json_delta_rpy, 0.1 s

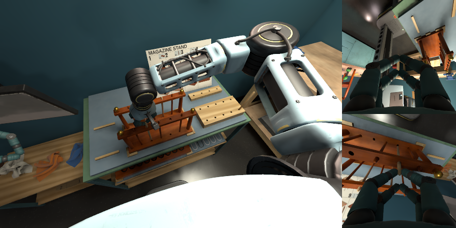R 408 14 1035, 22 11 -97, -33 94 4, 4, tips 19 -9 131, 19 12 131, -19 7 130, -19 -5 130. L 347 383 1103, -30 -53 -79, 87 -50 0, 0, tips 19 8 130, 19 -5 130, -19 -7 131, -19 6 131. Base. Head -16 57. Camera 121 -18 1473, 53 -15 -84, -28 -96 0

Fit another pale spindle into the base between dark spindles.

{"right": {"position": {"x": -1.0, "y": 0.1, "z": -4.1}, "rotation": {"roll": -0.5, "pitch": 0.2, "yaw": 0.0}, "grip": 0.00}}
